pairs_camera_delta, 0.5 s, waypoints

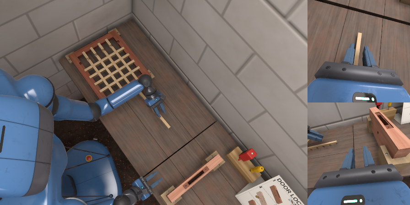R 16 371 1293, 72 -37 59, 58 78 -23, 28. L 41 60 1481, 38 77 52, -77 57 -28, 28. Base. Camera 1482, 9 -34 -94

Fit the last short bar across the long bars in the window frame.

R: position x=+0 y=+0 z=+0 | L: position x=-4 y=+18 z=+47 rotation rx=+0.0 ry=+0.0 rz=+0.1 | base forward=+0 left=+0 turn_left=+0.0
